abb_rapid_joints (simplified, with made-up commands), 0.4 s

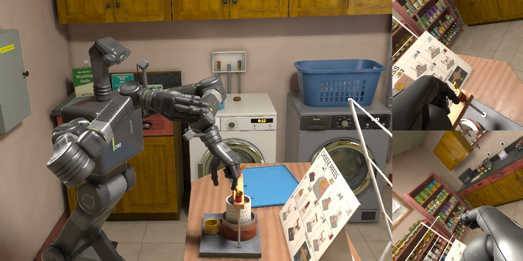R joints 98 50 -59 132 -145 93 -30, 475 -162 524, 80 57 -16, 59 -81 4, 96, tips 15 -12 123, 21 106 124, 4 106 125, -13 107 122, -28 104 102. L joints 106 7 -99 85 71 -68 78, 521 -92 237, -1 -8 -100, -99 15 0, 31, tips 15 -14 124, 15 -77 125, 7 -44 74, -10 -40 66, -21 -39 60. Torso joints 351. Base. Camera 1035 -1310 874, -42 85 -32, 90 44 -3
T_ROB_R: MoveAbsJ [98.1,50.1,-59.4,131.8,-145.2,92.9,-29.6], v10, fine, tool0;
T_ROB_R: g_MoveTo 96.0;
T_ROB_R: Set_thumb [15.0,-12.0,123.1];
T_ROB_R: Set_index [21.1,105.6,124.2];
T_ROB_R: Set_middle [4.0,106.3,125.3];
T_ROB_R: Set_ring [-12.5,106.7,121.6];
T_ROB_R: Set_little [-28.2,104.3,102.2];
T_ROB_L: MoveAbsJ [105.9,7.1,-99.2,85.3,70.7,-68.4,77.5], v10, fine, tool0;
T_ROB_L: g_MoveTo 31.1;
T_ROB_L: Set_thumb [15.0,-14.5,124.2];
T_ROB_L: Set_index [15.3,-77.1,125.3];
T_ROB_L: Set_middle [6.6,-44.0,74.1];
T_ROB_L: Set_ring [-9.7,-40.3,66.3];
T_ROB_L: Set_little [-21.1,-39.5,59.7];
Set_torso [350.9];
Set_base [0.0,0.0,0.0];

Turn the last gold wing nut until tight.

T_ROB_R: MoveAbsJ [98.1,50.1,-59.4,131.7,-145.2,92.8,-29.7], v10, fine, tool0;
T_ROB_L: MoveAbsJ [105.2,8.6,-99.1,83.5,71.2,-67.2,73.8], v50, fine, tool0;
T_ROB_L: g_MoveTo 31.0;
T_ROB_L: Set_thumb [15.1,-14.5,124.2];
T_ROB_L: Set_index [14.3,-78.1,125.3];
T_ROB_L: Set_middle [6.6,-43.9,73.7];
T_ROB_L: Set_ring [-9.8,-40.3,65.6];
T_ROB_L: Set_little [-20.9,-39.5,59.8];
